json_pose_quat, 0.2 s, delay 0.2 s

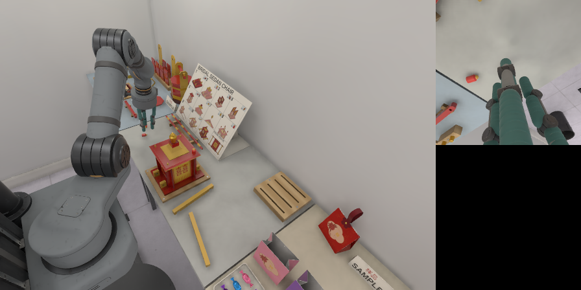R 401 489 828, -5 12 -99, -5 -99 -12, 32. Base. Camera 162 -339 1505, 45 56 -70, 80 -59 5
{"arm": {"position": [0.401, 0.489, 0.828], "rotation": [0.061, -0.997, 0.026, 0.028], "gripper": 0.032}, "base": [0.000, 0.000, 0.000]}

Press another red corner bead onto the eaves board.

{"arm": {"position": [0.395, 0.513, 0.793], "rotation": [0.003, -0.999, -0.051, -0.001]}}
